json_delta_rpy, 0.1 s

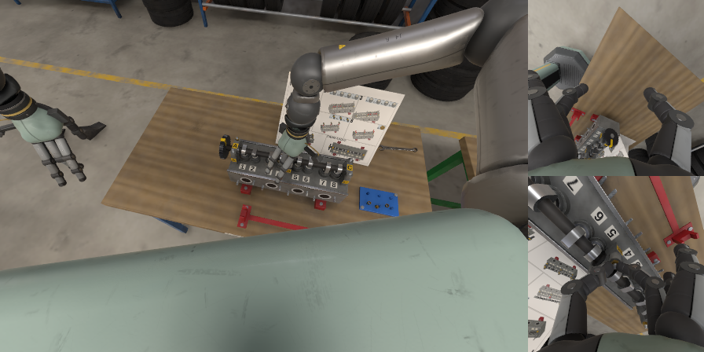R 445 -139 204, -1 0 -100, -59 81 0, 3, tips 0 -13 144, 23 85 141, 0 8 145, -23 82 143. L 490 453 314, 0 0 -100, 99 16 0, 83, tips 0 52 145, 23 -102 130, 0 -49 146, -23 -102 129. Base. Camera 116 -6 781, 44 -6 -90, -13 -99 0

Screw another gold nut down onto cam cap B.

{"right": {"position": {"x": 0.0, "y": -0.1, "z": -0.3}, "rotation": {"roll": -0.2, "pitch": 0.0, "yaw": -11.0}, "grip": 0.00, "index": {"index_x": 0.0, "index_y": 1.4, "index_z": -0.7}, "ring": {"ring_x": 0.0, "ring_y": 1.9, "ring_z": -1.3}}, "left": {"position": {"x": 0.3, "y": 0.0, "z": -0.1}, "grip": 0.67}}
